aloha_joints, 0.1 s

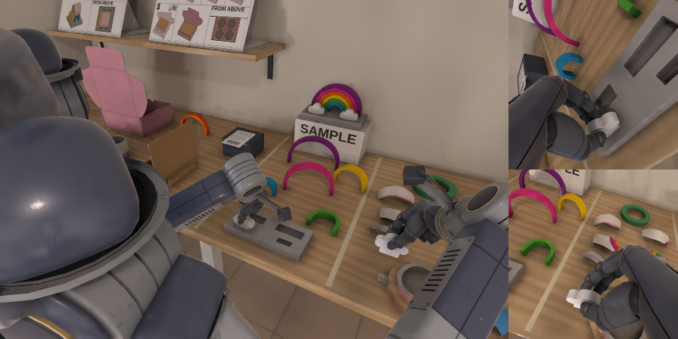R joints 48 55 -51 79 73 -82 -4, 551 -210 147, -20 37 -91, 91 42 -3, 8, tips 14 32 124, 25 55 125, 5 57 125, -10 43 56, -22 42 51. L joints -84 31 60 99 -64 -97 23, 402 96 50, -24 31 -92, -90 -42 9, 9, tips 14 -33 124, 23 -57 125, 7 -57 125, -10 -43 56, -22 -42 51. Torso joints 567. Base. Camera 101 -403 576, 46 70 -55, 83 -56 -1
[-1.460, 0.543, 1.046, 1.723, -1.123, -1.686, 0.394, 0.09, 0.014, -0.033, 0.124, 0.023, -0.057, 0.125, 0.007, -0.057, 0.125, -0.010, -0.043, 0.056, -0.022, -0.042, 0.051, 0.839, 0.955, -0.897, 1.373, 1.280, -1.434, -0.068, 0.09, 0.014, 0.032, 0.124, 0.025, 0.055, 0.125, 0.005, 0.057, 0.125, -0.010, 0.043, 0.056, -0.022, 0.042, 0.051, 0.567, 0.000, 0.000, 0.000]

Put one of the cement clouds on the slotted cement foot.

[-1.485, 0.517, 1.038, 1.709, -1.141, -1.676, 0.439, 0.00, 0.016, -0.055, 0.116, 0.021, -0.047, 0.121, 0.005, -0.045, 0.119, -0.010, -0.043, 0.056, -0.021, -0.042, 0.051, 0.838, 0.956, -0.897, 1.370, 1.280, -1.434, -0.068, 0.00, 0.018, 0.055, 0.116, 0.021, 0.043, 0.120, 0.005, 0.046, 0.120, -0.010, 0.043, 0.056, -0.021, 0.041, 0.051, 0.567, 0.000, 0.000, 0.000]
